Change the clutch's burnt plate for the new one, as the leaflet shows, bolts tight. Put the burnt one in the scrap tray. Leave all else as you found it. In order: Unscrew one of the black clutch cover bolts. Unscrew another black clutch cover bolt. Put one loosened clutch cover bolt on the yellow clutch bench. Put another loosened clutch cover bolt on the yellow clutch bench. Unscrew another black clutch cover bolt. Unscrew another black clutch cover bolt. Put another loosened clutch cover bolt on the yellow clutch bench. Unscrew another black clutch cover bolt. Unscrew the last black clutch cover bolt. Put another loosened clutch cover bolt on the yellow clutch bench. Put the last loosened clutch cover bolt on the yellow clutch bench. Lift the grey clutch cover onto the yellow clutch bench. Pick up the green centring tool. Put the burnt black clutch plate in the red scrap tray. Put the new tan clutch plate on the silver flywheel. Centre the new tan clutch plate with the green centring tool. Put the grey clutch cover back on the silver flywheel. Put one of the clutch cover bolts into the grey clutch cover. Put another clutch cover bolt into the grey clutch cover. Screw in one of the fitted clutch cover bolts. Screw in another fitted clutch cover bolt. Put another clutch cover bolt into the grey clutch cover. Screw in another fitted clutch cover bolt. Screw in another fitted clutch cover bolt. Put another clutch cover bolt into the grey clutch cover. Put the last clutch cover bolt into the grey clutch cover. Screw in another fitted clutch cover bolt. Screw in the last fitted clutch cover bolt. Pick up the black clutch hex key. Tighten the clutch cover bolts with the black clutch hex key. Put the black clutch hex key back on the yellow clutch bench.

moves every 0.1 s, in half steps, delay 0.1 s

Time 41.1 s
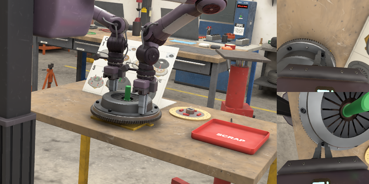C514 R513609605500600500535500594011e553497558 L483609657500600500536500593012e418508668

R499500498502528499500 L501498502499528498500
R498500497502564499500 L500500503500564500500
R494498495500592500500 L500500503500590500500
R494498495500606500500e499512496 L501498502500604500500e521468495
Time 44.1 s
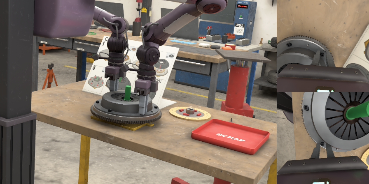C514 R514609605500600500533500594020e553498558 L484609657500600500533500594020e417509668

R495498496500564500500 L500498503500566500500
R495500493500590500500 L500500503500590500500
R494500495500606500500e501514494 L503498500500604500500e518468495
R494498495502612499500e498512497 L503498500500610500500
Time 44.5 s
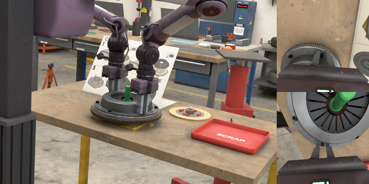C514 R513609604500600500572500570020e553500556 L484609658500600500572500569020e419506668

R493498497502608499500 L502498503500608500500
R492498499500598500480 L503498500499600498480
R493498500500574500500 L502498499499576498500
R496500501500546500500 L499498498500546500500e514484492
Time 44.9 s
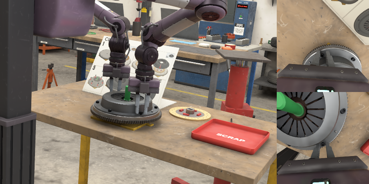C514 R512609604500600500599500489020e553504554 L485609658500600500599500488020e424498666

R497498500500508500500 L497498500500506500500
R500498500500472500500 L497498500502470499500
R500500500500436500500 L494498499502436499500
R500500500500410500500 L494498499499410498500
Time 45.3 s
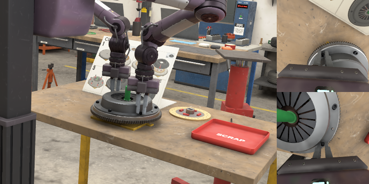C514 R512609604500600500599500486012e553503554 L485609658500600500599500486012e424497666

R501500502500394500500e500480514 L493498497499394498500e485530506
R502500503500388500500 L495498496500386500500
R502500503500390500500 L497498495500390500500
R501500504500400500510 L497498495500400497510
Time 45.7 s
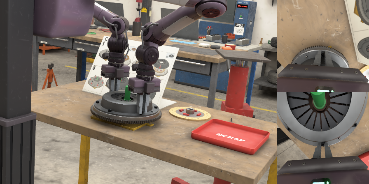C514 R513608604500600500581500559011e553500556 L484609658499600500581500559012e420504668

R501500504502424499509 L499498496500424497508
R500500503502454499500 L500498497499452498500
R498500501500494500500 L500498500500492500500
R497500500500530500500 L497500502500528500500e507488500
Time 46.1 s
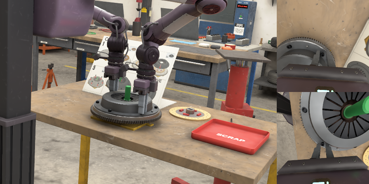C514 R514609605500600500535500594021e553498558 L484608657500600500535500594022e417509668

R495498496500564500500e500506497 L498498501500564500500
R493498493500590500500 L500498503500590500500
R494498495500604500500 L501498502500606500500
R495498496500610500500 L501498502500612500500
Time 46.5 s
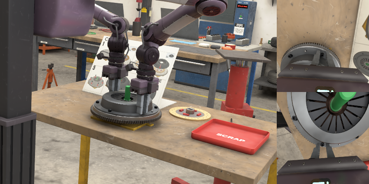C514 R513609604500600500572500569020e553499556 L484609658500600500572500570020e419505668

R493498497502610499500e499514496 L503498500500608500500e521466492
R492500499502600499480 L503498500500598500480
R494498499500574500500 L500498500500574500500
R494498499500546500500 L499498498499546498500
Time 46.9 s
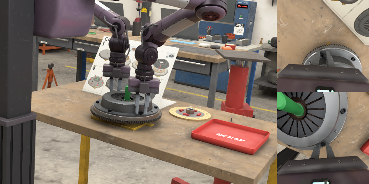C514 R512609604500600500599500489020e553504554 L485609658500600500599501489020e424497666

R497498500500508500500 L499498498499508498500
R500498500500472500500 L497498500500472500500
R500498500500436500500 L496498498502436499500
R501498502499408498500e499484516 L493498497500408497500e486526508
